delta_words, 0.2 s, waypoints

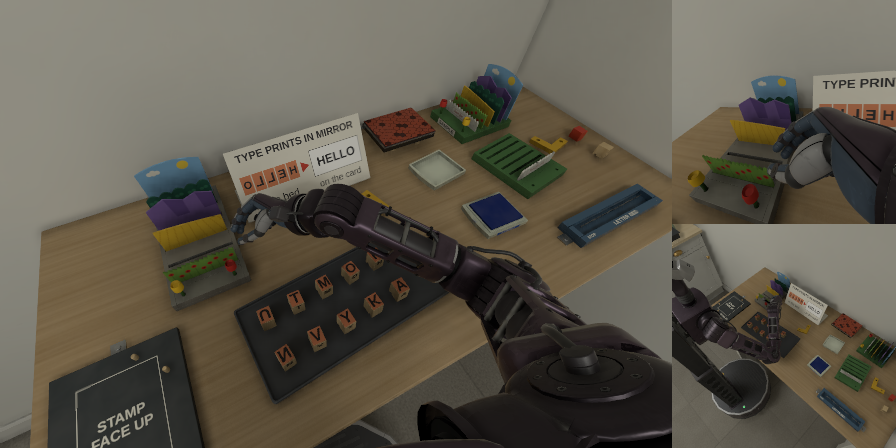R -165 461 333, -71 65 -29, -41 -4 91, 13, tips 13 26 104, 20 52 106, 6 52 105, -8 34 55, -18 33 50. Base. Camera 552, 0 79 61, 100 0 0

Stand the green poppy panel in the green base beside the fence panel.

R right 1 tipaway 0 close 1t500500500i501500500m500500500r500500500l500500500 B499510500
